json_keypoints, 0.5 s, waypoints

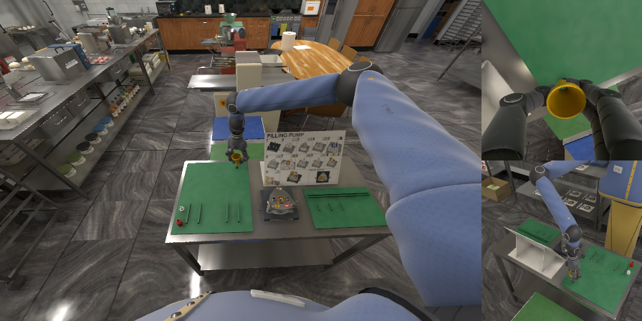R 813 -8 85, 0 0 -100, 52 86 0, 12, tips 0 -18 175, 15 17 177, -15 17 178. Base. Camera 140 -6 809, 68 -2 -73, -3 -100 0
{"arm": {"points": [813.1, -7.6, 205.1, 805.0, -21.2, 85.1, 821.5, 6.0, 85.1], "thumb": [0.0, -17.5, 175.3], "index": [15.2, 16.6, 177.2], "middle": [-15.2, 17.0, 177.6]}, "base": [0.0, 0.0, 0.000]}

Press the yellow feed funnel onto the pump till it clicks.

{"arm": {"points": [656.8, -111.8, 258.4, 654.5, -115.2, 138.1, 669.4, -102.0, 139.1], "thumb": [0.0, 9.1, 161.9], "index": [15.2, -4.5, 168.5], "middle": [-15.2, -5.4, 167.9]}}
